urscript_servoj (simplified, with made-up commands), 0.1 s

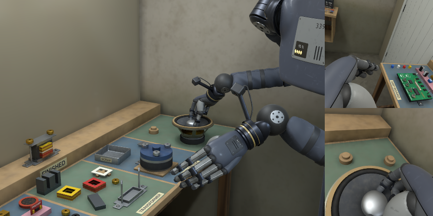R joints -52 6 44 120 2 -55 90, 126 -570 84, 33 -7 -94, -21 -98 0, 29, tips 15 16 124, 15 74 125, 7 45 63, -10 42 56, -22 42 51. L joints 6 16 -33 121 -17 -62 97, 529 58 243, 53 -60 -60, -78 -62 -7, 96, tips 15 12 123, 21 -106 124, 4 -106 125, -13 -107 122, -28 -104 102. Torso joints 837. Camera 1009 851 678, -44 -84 -31, -89 46 1
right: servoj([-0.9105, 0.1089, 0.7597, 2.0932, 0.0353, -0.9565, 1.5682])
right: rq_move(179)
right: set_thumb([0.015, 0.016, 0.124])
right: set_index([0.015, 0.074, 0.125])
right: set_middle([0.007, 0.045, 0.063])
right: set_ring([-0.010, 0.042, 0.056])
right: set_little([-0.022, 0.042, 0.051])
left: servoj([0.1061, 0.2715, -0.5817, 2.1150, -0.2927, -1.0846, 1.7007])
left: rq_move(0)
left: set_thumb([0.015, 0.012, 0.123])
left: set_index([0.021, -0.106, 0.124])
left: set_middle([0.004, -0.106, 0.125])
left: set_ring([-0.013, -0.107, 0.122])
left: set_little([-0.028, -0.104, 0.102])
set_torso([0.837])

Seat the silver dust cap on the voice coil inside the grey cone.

right: servoj([-0.9032, 0.1067, 0.7559, 2.0814, 0.0291, -0.9493, 1.5676])
right: rq_move(219)
right: set_thumb([0.016, 0.028, 0.122])
right: set_index([0.016, 0.062, 0.123])
right: set_middle([0.007, 0.044, 0.063])
right: set_ring([-0.011, 0.042, 0.056])
left: servoj([0.1066, 0.2712, -0.5819, 2.1150, -0.2925, -1.0857, 1.7003])
